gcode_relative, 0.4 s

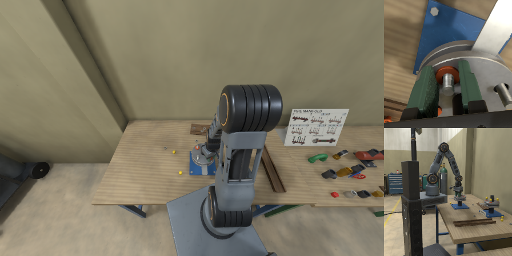R 321 -91 959, 0 1 -100, -15 99 1, 27. Base. Head -21 48. Camera 14 138 1610, 63 -24 -74, -36 -93 0

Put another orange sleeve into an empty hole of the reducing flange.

G91 G1 X0.0 Y0.0 Z-0.4 A0.0 B0.0 C0.0 S41.8
